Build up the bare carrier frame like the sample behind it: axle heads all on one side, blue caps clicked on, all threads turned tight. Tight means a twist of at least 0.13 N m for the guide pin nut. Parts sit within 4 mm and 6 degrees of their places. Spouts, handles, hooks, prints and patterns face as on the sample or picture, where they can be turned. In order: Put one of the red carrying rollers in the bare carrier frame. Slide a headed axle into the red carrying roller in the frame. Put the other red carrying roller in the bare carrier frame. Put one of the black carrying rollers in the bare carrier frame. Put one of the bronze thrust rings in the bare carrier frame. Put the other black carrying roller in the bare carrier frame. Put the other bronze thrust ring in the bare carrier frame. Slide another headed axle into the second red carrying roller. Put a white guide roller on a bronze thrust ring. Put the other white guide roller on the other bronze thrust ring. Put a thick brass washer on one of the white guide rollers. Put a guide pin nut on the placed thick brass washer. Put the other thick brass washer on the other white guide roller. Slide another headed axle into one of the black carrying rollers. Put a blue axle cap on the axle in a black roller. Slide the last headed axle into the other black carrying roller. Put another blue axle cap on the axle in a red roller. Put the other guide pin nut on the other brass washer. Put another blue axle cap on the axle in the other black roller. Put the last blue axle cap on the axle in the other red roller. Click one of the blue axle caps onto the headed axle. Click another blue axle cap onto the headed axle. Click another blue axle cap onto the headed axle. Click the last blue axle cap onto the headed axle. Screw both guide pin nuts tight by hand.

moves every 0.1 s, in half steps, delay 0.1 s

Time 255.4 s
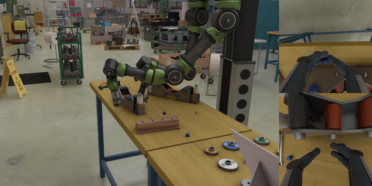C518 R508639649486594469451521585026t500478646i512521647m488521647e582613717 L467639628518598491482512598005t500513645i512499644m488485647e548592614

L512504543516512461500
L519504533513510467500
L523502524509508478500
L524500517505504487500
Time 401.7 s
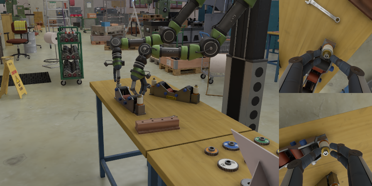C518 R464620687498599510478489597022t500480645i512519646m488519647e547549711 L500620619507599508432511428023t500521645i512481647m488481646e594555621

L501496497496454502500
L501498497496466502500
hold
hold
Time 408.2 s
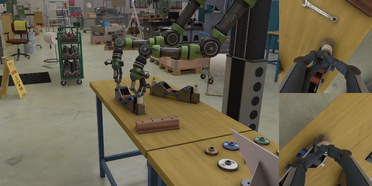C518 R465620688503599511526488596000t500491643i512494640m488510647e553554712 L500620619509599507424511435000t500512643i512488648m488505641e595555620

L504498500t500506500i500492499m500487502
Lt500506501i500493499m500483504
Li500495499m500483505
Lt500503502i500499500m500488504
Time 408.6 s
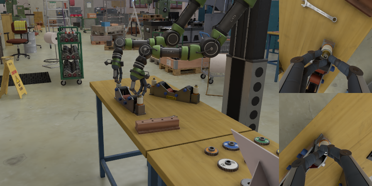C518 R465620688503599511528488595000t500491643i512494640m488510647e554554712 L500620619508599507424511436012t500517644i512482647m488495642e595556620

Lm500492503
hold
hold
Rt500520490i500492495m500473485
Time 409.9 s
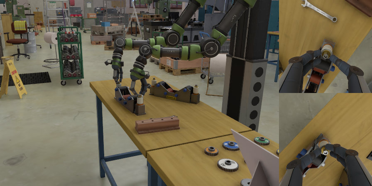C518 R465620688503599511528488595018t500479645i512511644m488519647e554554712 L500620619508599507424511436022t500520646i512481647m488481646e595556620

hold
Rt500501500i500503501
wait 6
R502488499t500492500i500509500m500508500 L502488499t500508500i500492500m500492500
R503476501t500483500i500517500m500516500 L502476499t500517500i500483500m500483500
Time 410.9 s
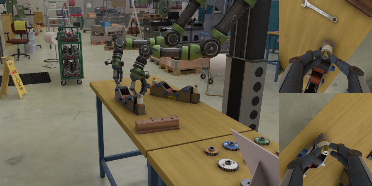C518 R465620688503599511528488595022t500480646i512519647m488520647e554554712 L500620619508599507424511436022t500520646i512481647m488481646e595556620

R503466501t500482500i500518500m500517500 L502468499t500518500i500482500m500482500
R504462500 L504462498
R504450498 L504450500
R504436498 L504434498
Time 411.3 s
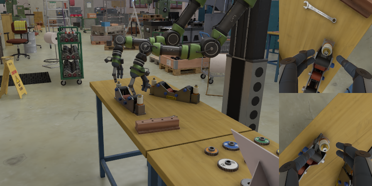C518 R465616688503599511528489595055t500463646i512535647m488535647e554554712 L500616619508599507424511436056t500537646i512464647m488464647e595556620

R504422498 L502424499
R502418499m500501500 L502418499502500499500
R502416499 L502418499
R502420499 L503420501
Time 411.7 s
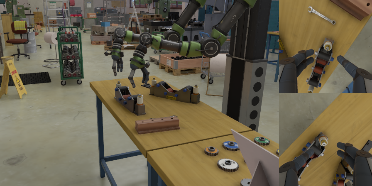C518 R465603688503599511528489595059t500461646i512537647m488537647e554554712 L500603619508599507424511436060t500539646i512462647m488462646e595556620

R504442500 L503442501
R504468500
hold
L504496498
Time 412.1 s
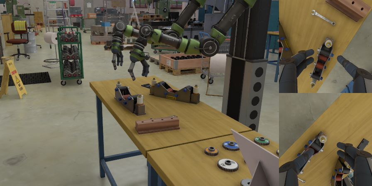C518 R465595688503599511528489595059t500461646i512537647m488538647e553553712 L500594619508599507424511436060t500539646i512462647m488462646e593555620

hold
R502498499
hold
hold
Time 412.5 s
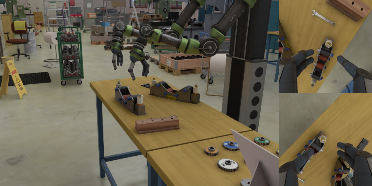C518 R465594688503599511528488595059t500461646i512537647m488538647e553553712 L500594619509599508424511436060t500539646i512462647m488462646e593554620

hold
hold
hold
hold
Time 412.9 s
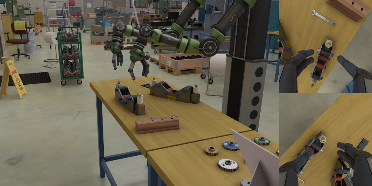C518 R465594688503599511528488595059t500461646i512537647m488538647e552553712 L500594619509599507424511436060t500539646i512462647m488462646e593554620

done
